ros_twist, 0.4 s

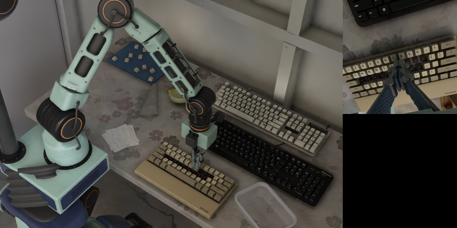R 292 -309 47, 0 1 -100, 0 -100 -1, 0. Base. Camera -599 -873 1332, 56 42 -71, 60 -80 0

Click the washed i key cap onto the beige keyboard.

twist: {linear: {x: 0.105, y: 0.112, z: 0.066}, angular: {x: 0.00, y: 0.00, z: 0.58}}
gripper: {position: 0.023}
cmd_vel: {linear: {x: 0.000, y: 0.000}, angular: {z: 0.000}}
